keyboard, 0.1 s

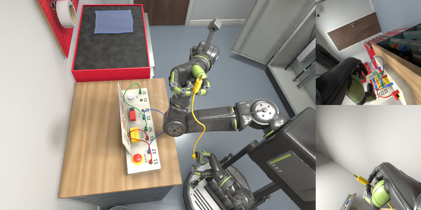R 100 328 226, 17 -18 -97, -98 -10 -16, 0, tips 18 37 106, 19 55 107, 6 45 62, -10 43 56, -22 42 51. L 186 773 206, -92 31 25, -27 -1 -96, 15, tips 17 -26 106, 17 -68 108, 6 -44 74, -10 -40 66, -21 -39 59. Base. Camera 901, 5 85 52, 100 -6 0

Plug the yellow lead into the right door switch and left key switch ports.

R> f7
